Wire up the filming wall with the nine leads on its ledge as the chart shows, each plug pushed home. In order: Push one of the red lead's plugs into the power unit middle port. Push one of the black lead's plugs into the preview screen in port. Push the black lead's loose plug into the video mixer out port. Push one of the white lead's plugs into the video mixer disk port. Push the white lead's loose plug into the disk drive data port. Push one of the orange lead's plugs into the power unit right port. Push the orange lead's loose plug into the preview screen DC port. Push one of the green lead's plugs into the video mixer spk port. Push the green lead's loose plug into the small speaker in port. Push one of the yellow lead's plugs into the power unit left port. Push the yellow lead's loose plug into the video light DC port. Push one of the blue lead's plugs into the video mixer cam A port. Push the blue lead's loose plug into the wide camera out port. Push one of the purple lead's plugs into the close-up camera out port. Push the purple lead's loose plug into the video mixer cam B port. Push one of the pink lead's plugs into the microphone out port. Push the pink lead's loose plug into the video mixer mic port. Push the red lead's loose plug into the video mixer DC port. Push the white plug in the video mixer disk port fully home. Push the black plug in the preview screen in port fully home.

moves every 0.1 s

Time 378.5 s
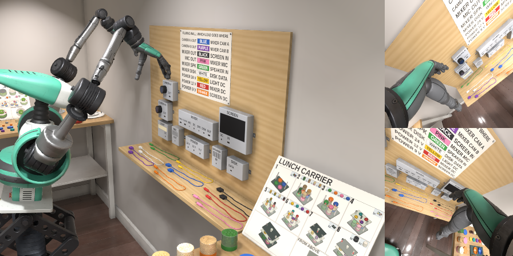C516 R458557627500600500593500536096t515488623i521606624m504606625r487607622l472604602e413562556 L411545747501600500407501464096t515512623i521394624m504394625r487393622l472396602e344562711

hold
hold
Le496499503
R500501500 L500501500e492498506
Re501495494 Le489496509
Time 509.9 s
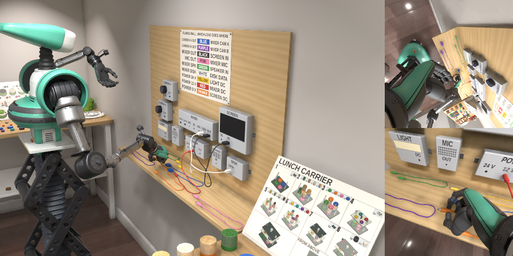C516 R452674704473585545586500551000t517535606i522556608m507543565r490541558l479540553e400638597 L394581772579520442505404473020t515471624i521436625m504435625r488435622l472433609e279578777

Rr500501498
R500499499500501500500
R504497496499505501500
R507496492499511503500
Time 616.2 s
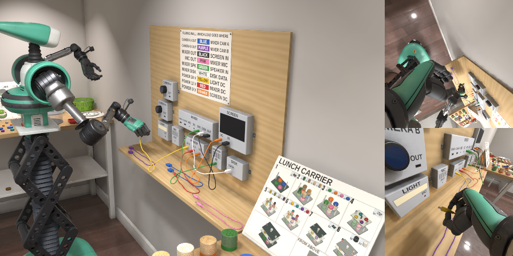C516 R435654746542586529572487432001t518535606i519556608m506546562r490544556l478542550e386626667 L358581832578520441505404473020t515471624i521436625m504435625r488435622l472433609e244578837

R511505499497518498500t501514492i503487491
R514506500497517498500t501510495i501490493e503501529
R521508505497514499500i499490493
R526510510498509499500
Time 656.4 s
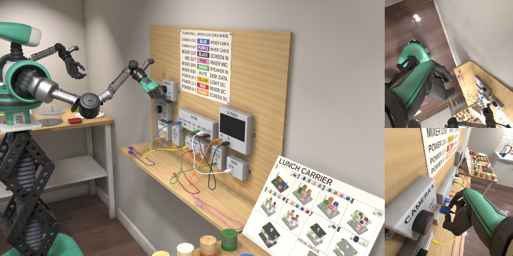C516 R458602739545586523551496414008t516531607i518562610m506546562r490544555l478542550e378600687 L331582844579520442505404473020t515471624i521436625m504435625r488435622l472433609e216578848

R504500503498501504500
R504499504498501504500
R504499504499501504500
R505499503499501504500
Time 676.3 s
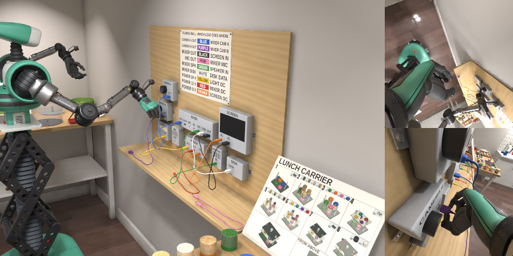C516 R453633754539590520553496415007t520531607i518561609m507545562r490544556l478542551e370614702 L331581844579520442505404473020t515471624i521436625m504435625r488435622l472433609e216578848

R500499499
hold
R501499500t501520489i505479486r500500499
R502499501t500516492i504483489m500500499l500500499
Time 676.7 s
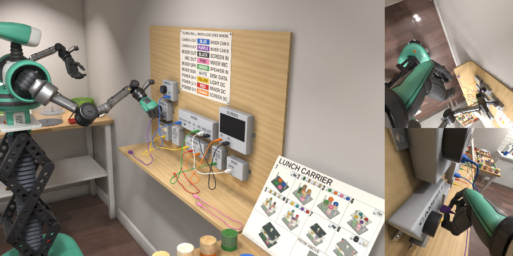C516 R453632754538590520553496415007t520531607i518561609m507545562r490544556l478542551e370614702 L330581844579520442505404473020t515471624i521436625m504435625r488435622l472433609e216578848

Rt499513494i503486491
R502500500t500515492i504484489
Rt500518491i504482488
R501501499t501520489i505480486m500500501l501500501
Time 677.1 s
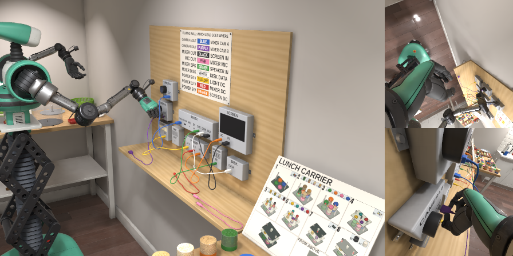C516 R453632754539590520553496416008t519531607i518561609m507545561r490543555l478542550e370614702 L330581844579520442505404473020t515471624i521436625m504435625r488435622l472433609e216578848

R500502499t502522487i506478484
R501502499t502523486i506477483
R502501500t501522487i505478484
hold
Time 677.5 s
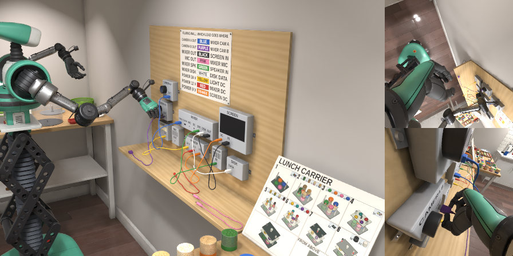C516 R453633754539590520553496416007t519531607i518561608m507545562r490544555l478542551e370614702 L330581844579520442505404473020t515471624i521436625m504435625r488435622l472433609e216578848

Rt502523486i506477483
R503501500
hold
R502500501
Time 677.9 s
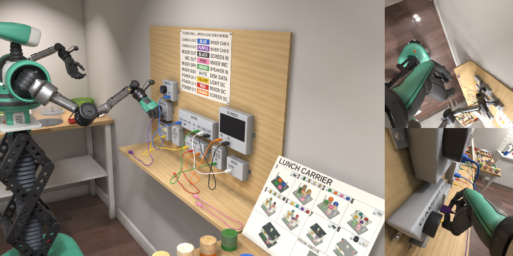C516 R453633754539590520553496416007t519531607i518561608m507545562r490544555l478542551e370614702 L330581844579520442505404473020t515471624i521436625m504435625r488435622l472433609e216578848

R502501500
R501502500
hold
R500502499
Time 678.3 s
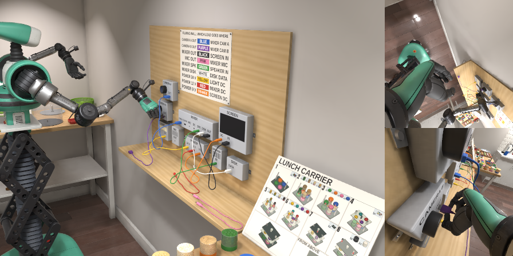C516 R453633754539590520553496416007t519531607i518561608m507545562r490544555l478542551e370614702 L330581844579520442505404473020t515471624i521436625m504435625r488435622l472433609e216578848

R499502500
R499502501t502522487i505478485
R500502502
R502501502t501523486i505477484
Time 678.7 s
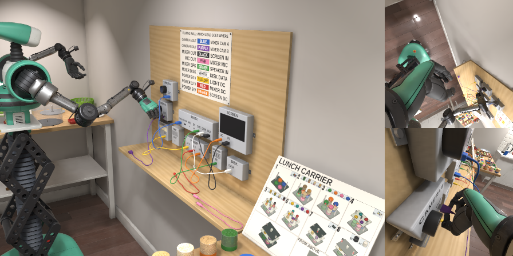C516 R453633754539590520553496415008t520531607i518561608m507545562r490544555l478542551e370614702 L331581844579520442505404473020t515471624i521436625m504435625r488435622l472433609e216578848

hold
hold
R502501502
hold
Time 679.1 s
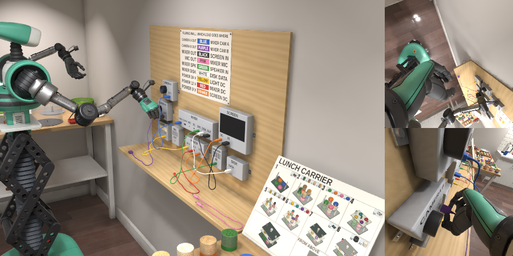C516 R453633754539590520553496415008t519531607i518561608m507545562r490544555l478542551e370614702 L330581844579520442505404473020t515471624i521436625m504435625r488435622l472433609e216578848

R502500502
R503499502
hold
R503500502501501500500
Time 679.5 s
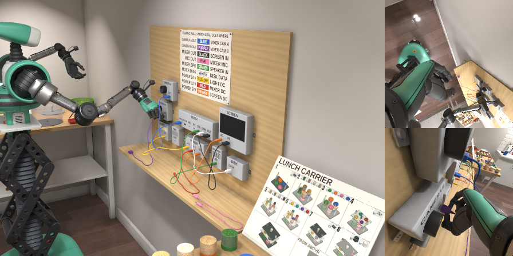C516 R454633755539590520553496415008t519531607i518561608m507545562r490544555l478542551e370614702 L330581844579520442505404473020t515471624i521436625m504435625r488435622l472433609e216578848

R504500502
R504500503501501500500
R504500503501501499500
R504500503502501499500
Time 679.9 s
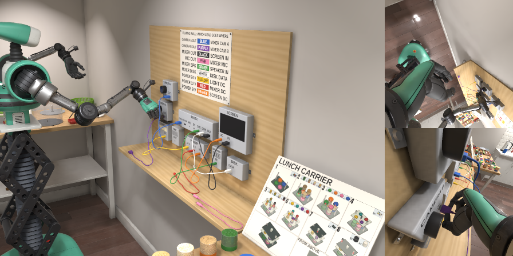C516 R454633754540590520551497414008t518531607i518561609m507545562r490544555l478542551e370614703 L330581844579520442505404473020t515471624i521436625m504435625r488435622l472433609e216578848

R504500503502501499500
R504500503502501499500
R503500503502501499500
hold
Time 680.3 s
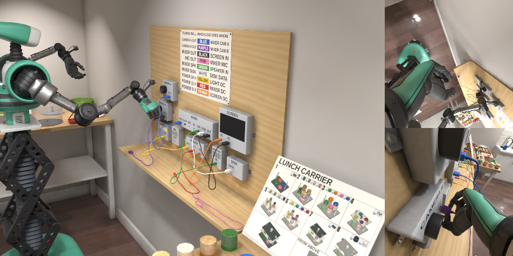C516 R454633755541588522549499413008t518531607i518561609m507545562r490544555l478542551e370614703 L330581844579520442505404473020t515471624i521436625m504435625r488435622l472433609e216578848

R503500503502500499500
R503500503502501499500
hold
hold
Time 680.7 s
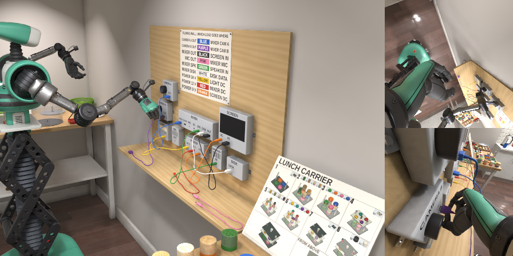C516 R454633755542587523548500413008t518531607i518561609m507545562r490544555l478542551e369615703 L330581844579520442505404473020t515471624i521436625m504435625r488435622l472433609e216578848

R503499502
Rt504523485
R503500502
hold
